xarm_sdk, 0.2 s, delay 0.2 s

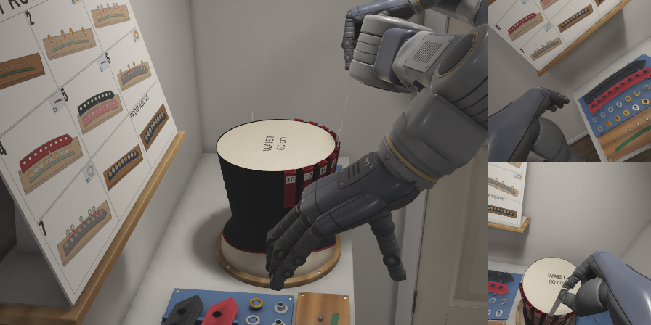R 403 -121 412, 29 28 -91, 92 -34 19, 0, tips 16 39 124, 18 51 126, 6 45 63, -10 42 56, -22 41 51. L 430 393 362, 0 0 -100, -100 0 0, 96, tips 15 12 123, 21 -106 124, 4 -106 125, -13 -107 122, -28 -104 102. Base. Camera 445 861 728, 14 -87 -46, -99 -14 -5
right.set_servo_cartesian([402.6, -121.0, 411.7, 168.3, -21.1, 74.3])
right.set_gripper_position(0)
right.move_thumb(16.2, 38.6, 123.8)
right.move_index(18.1, 51.0, 125.6)
right.move_middle(6.4, 45.0, 62.7)
right.move_ring(-10.5, 42.5, 56.1)
right.move_little(-21.9, 41.5, 51.0)
left.set_servo_cartesian([430.5, 393.4, 361.9, 179.9, 0.1, -90.0])
left.set_gripper_position(850)
left.move_thumb(15.0, 12.0, 123.1)
left.move_index(21.1, -105.7, 124.2)
left.move_middle(4.0, -106.2, 125.3)
left.move_ring(-12.6, -106.9, 121.5)
left.move_little(-28.2, -104.4, 102.2)
base.move(0.0, 0.0, 0.0)

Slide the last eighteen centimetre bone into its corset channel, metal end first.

right.set_servo_cartesian([411.6, -122.9, 341.4, 168.2, -21.1, 74.3])
right.move_thumb(18.6, 50.3, 119.8)
right.move_index(18.3, 39.9, 120.9)
right.move_ring(-10.7, 42.8, 55.8)
right.move_little(-21.3, 41.0, 51.3)
left.set_servo_cartesian([430.4, 393.2, 362.3, 179.8, 0.1, -90.0])
